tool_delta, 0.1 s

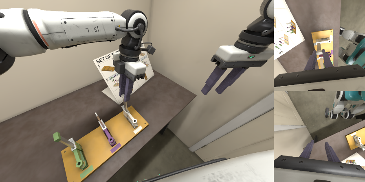R 301 268 264, 0 100 0, -100 0 -8, 50. L -54 310 271, -17 98 -14, 63 0 -77, 26. Base. Camera 1337, 0 72 70, 100 0 0

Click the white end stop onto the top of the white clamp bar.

R500500500 L500500501500500500474 B500500500
